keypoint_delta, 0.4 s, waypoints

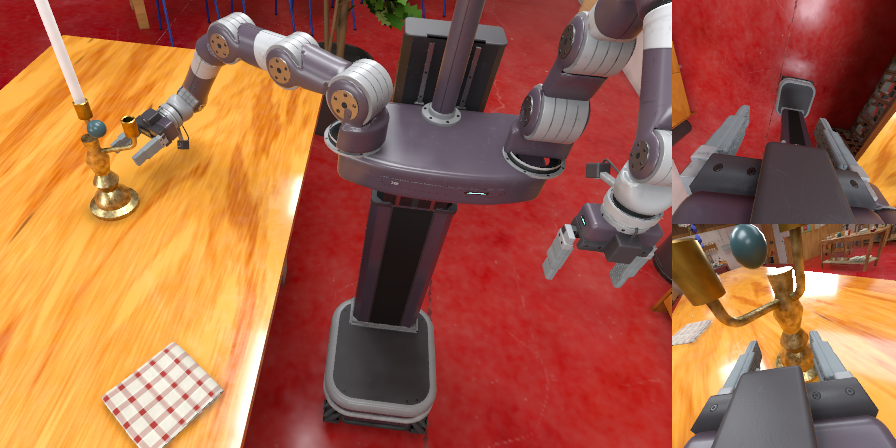R -459 738 899, -56 21 -80, -82 4 57, 70. L 418 553 439, 0 100 0, -99 0 10, 94. Camera 871, 5 73 68, 100 -6 0

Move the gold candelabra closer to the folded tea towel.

R444523444497498499497496501 L500500500
